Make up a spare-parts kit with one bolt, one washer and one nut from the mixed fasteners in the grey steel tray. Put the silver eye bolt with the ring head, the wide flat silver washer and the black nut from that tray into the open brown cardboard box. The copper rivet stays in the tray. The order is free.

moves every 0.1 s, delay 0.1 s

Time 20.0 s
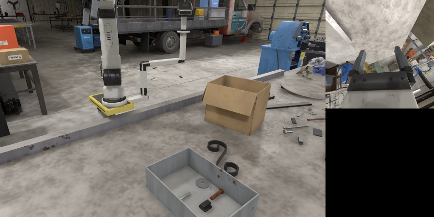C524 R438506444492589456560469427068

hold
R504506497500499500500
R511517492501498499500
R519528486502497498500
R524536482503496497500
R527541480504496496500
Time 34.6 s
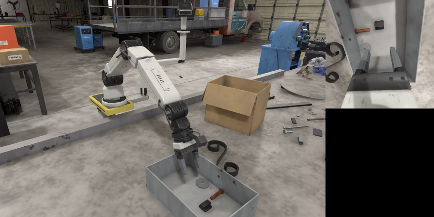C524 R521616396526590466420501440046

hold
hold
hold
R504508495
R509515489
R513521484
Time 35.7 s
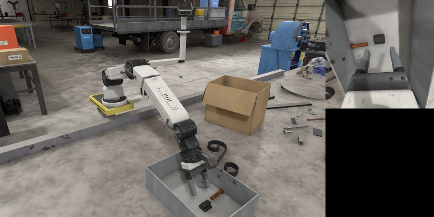C524 R528629386525590465419500442046

R506516492
R505515494
R503511496
R502508498
R501504499
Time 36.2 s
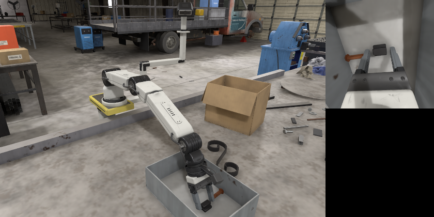C524 R531637382525590465419500441046

hold
hold
R500500500500500500460
R500500500500500500460
R500500500500500500460
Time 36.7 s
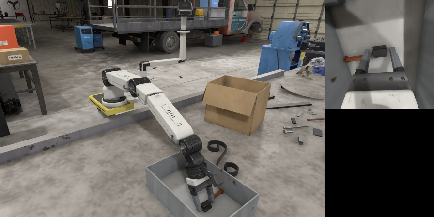C524 R531638381525590465419500441046

R500500500500500500490
R500500500500500500490
R500500500500500500490
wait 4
R501490501
R503479502
R507467504
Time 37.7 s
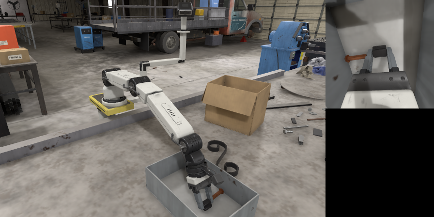C524 R531636382525590465419500441031

R511461508501500500500
R517455514502501500500
R521453518502502499500
R523453523502503498500
R523456527
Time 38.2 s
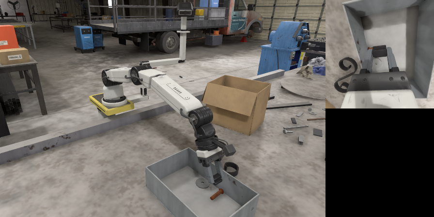C524 R538617387525591466418502443031

R524460532502502498500
R524464535502503497500
R524468539502503496500
R524471542502502495500
R523473545503502495500
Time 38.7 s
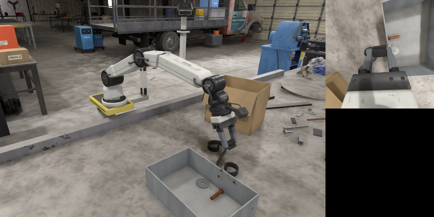C524 R552595406529590468415508447031

R522476547504502496500
R521478548504503497500
R521480549504503497500
R521481550505502497500
R520483550505502497500
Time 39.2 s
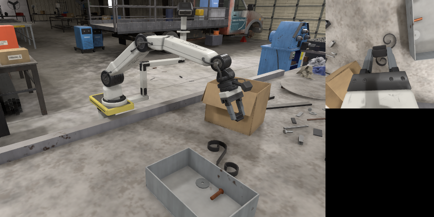C524 R564583431534590472414518452031

R519484550505503498500
R519485551505503498500
R519487552505502498500
R519488553505502497500
R519489553506502498500
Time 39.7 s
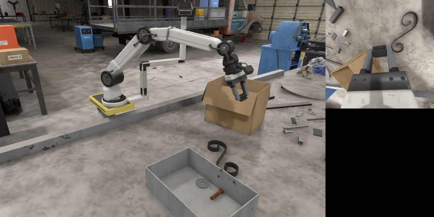C524 R575575458537591479413526458031

R518489553506502499500
R517491553505502501500
R517494553504501502500
R517497553503501504500
R516498554503502505500
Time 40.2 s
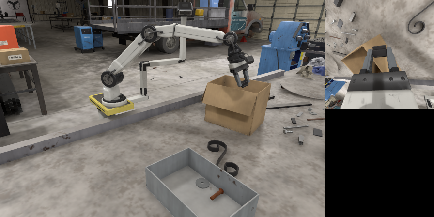C524 R585571486536592486411528463031

R515502554502502507500
R514506553501501508500
R513514552500501508500
R511521549500501508500
R508532542499502508500
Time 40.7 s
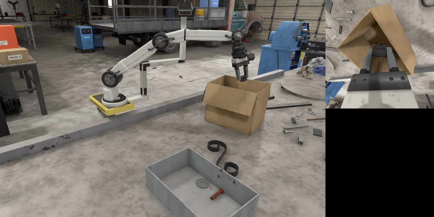C524 R593575513523597487407517467031

R505541533498503508500
R502549523498504507500
R500553515499505505500
R498555508
R497555503499502501500
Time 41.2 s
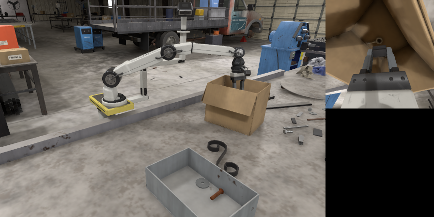C524 R595598527510598484404505473031

R497554500
R497552499500501500500
R498546498
R498540497
R499533498
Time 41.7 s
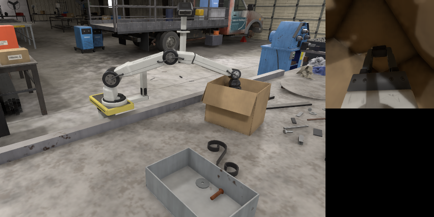C524 R594623527509598483403505474031

R499526498
R500519499
R500514499500500500511
R500507500
hold
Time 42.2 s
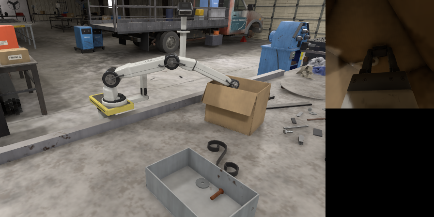C524 R594637526509598483404505474042

hold
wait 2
R501487500
R501472500
R503458501
R503452502
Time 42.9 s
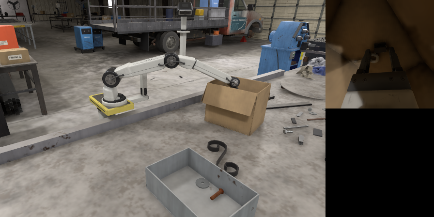C524 R594633526509598483404505474042

R504446502
R505445501
R505444500502502498500
R504444498504503496500
R503445493505504494500
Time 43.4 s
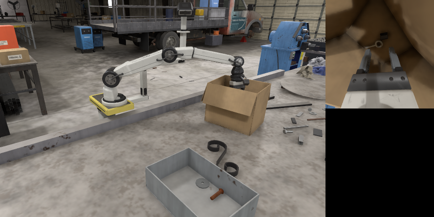C524 R596604527510598484403506475042

R501447488505505492520
R496451480506507490500
R491458471506509489500
R485469462505511489500
R481481456504512489500
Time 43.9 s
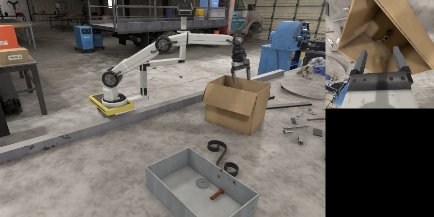C524 R595577519524597492404523487062

R478491452503513490500
R476497451503515492500
R474503450503515494500
R473507450502515496500
R473510451502516498500
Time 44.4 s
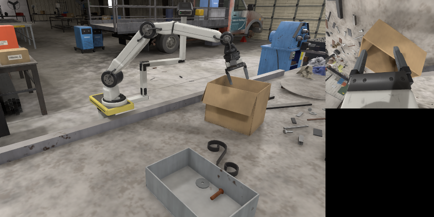C524 R582572494538592489409539513062

R473511452502516499500
R473513452503516499500
R473514452503516499500
R473516452502516499500
R473516453502516499500
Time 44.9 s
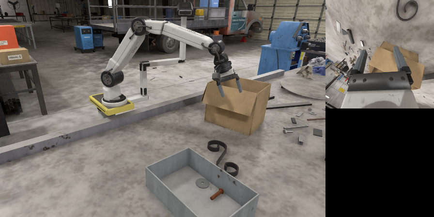C524 R569578471537591483417541537062

R473518453502516499500
R473519454503516500500
R474520454505515502500
R474520455508514503500
R475523458511513504500
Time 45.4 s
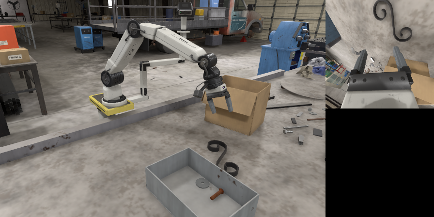C524 R553588444531592478433538564062

R476523461513512505500
R478524463514511505500
R479525464515510505500
R480528465515510504500
R481529465513509503500
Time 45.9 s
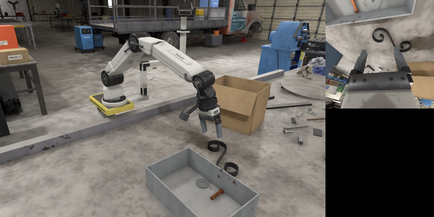C524 R540600424521598496447515583062

R484527469510508501500
R487524474506507500500
R491520481503504500500
R494515487501502500500
R498509493
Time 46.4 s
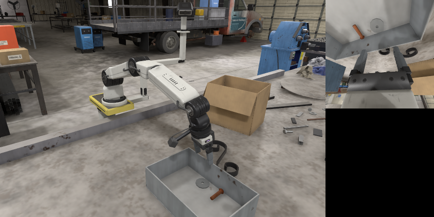C524 R532613410519598509458500591062

R499504497499501500500
hold
R500500499
hold
hold
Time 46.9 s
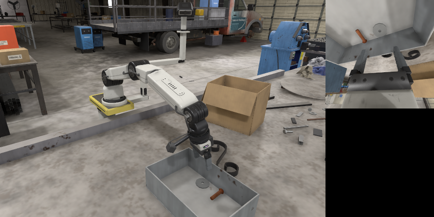C524 R531616407519598508460500591062

R501511501
R503522502
R504530503500499500500
R504532502
R503531502500499500500
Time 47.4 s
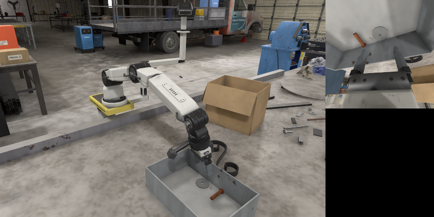C524 R532624408519598508459500591062

R503527502
R503522501
R502518500
R501513500
R500509500
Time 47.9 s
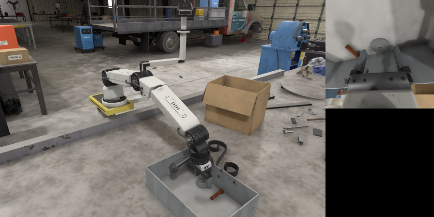C524 R534637408519598509458500591062

R500505500
R500502500
hold
R500502500500500500460
R500502500500500500460
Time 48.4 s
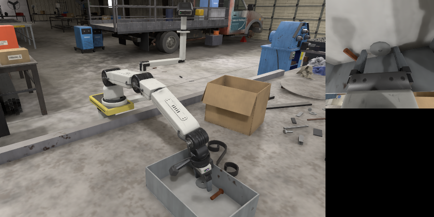C524 R534639408519598509458500591063

R500502500500500500460
R499502501500500500490
R499502501500500500490
R499502501500500500490
hold
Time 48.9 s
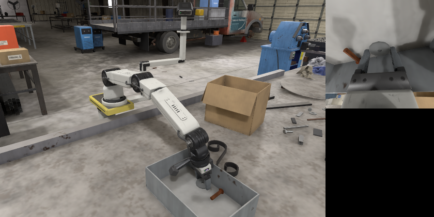C524 R534639408519598508458500591048

hold
R500502500
hold
hold
R497493499
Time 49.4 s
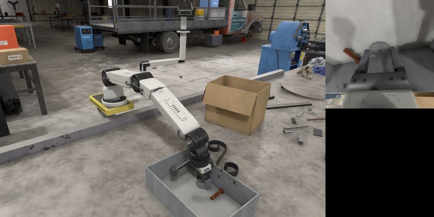C524 R534639408519598508458500591048

R493482498500501500500
R490468499499502500500
R488461503498502501500
R487455507495501500500
R487454512492500499500
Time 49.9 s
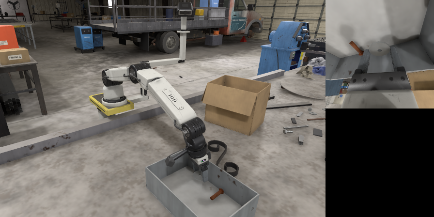C524 R530628409519598507460502592048

R492453519489499499500
R499454526487497499500
R507458532486495498500
R512463537486494496500
R518467540487493496500
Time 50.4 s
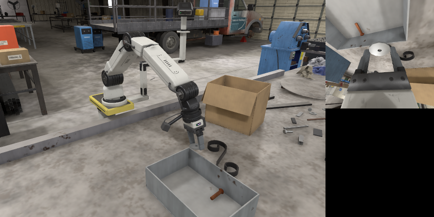C524 R527607418521597490458519589048

R521470542489492496500
R523474544493490498500
R525477545496489499500
R526479545498489500500
R526480546499488500500
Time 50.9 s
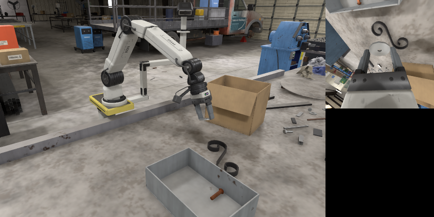C524 R539590442530592475445538575048

R527481547500488500500
R527483547500488500500
R528484547500488500500
R528485547500488500500
R528485547500488500500
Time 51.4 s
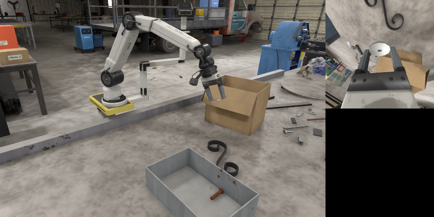C524 R552581464534592480432539562048

R528487547500487501500
R528489548501487502500
R528491549502488504500
R527492549502488506500
R527495549502488509500
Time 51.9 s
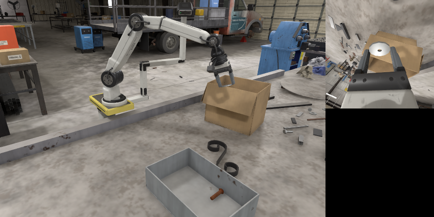C524 R569573491534593489417535544048

R525498548502489511500
R524501548502490512500
R521507544502491512500
R517513539501491512500
R514519535500492511500
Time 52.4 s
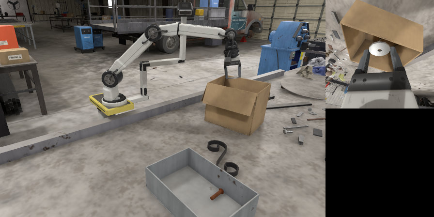C524 R583573516517599498405517528048

R510530533500493511500
R505542528499494511500
R500550520499496510500
R497553514499497507500
R495554509499498504500
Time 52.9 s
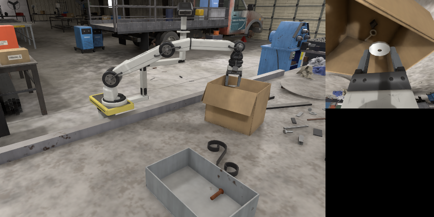C524 R587591531497600499401497516048

R494554506
R494554504500499500500
R495551503500499500500
R495545502
R496539502
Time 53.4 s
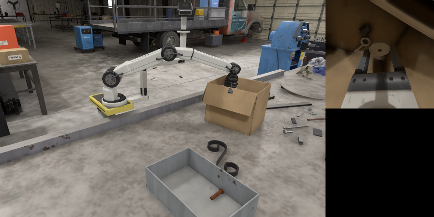C524 R584619535493600498401493513048

R498533501
R499526501
R499519500
R499513500500500500511
R500506500
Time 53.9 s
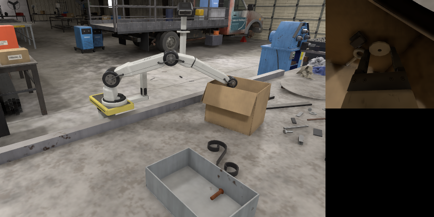C524 R583635535493600498401493513048

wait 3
R500500500
hold
hold
R500487500
R501473500
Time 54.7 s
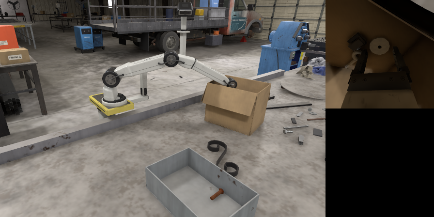C524 R583637535493600498401493513059

R502460499
R503454498
R505449497500500499500
R507447497500501496500
R510446497501501491500
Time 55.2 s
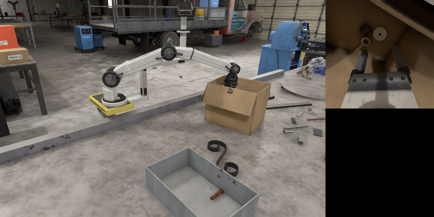C524 R585614535494600498401495513059

R512446498501500486500
R512447499501500483500
R513448500501500482509
R513448501501500482500
R512449501501499484500
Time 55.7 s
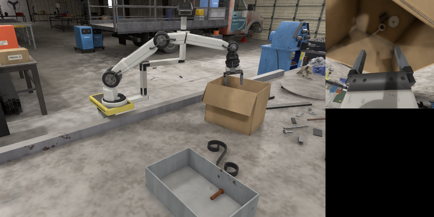C524 R590589534518598499403518514068

R510454501501499488500
R507461501500500492500
R504469501500500496500
R502478501
R501489500
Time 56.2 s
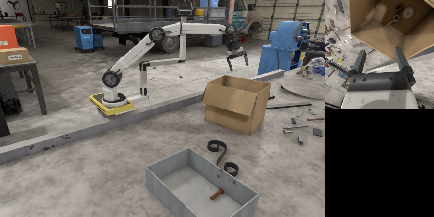C524 R595565534537593500408537513068

hold
hold
hold
hold
hold
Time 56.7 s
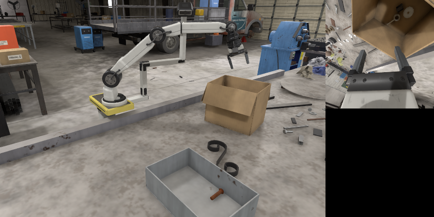C524 R595563534537593500408537513068

hold
hold
hold
hold
hold
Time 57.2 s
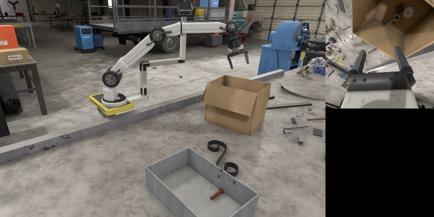C524 R595563534537593500408537513068

done
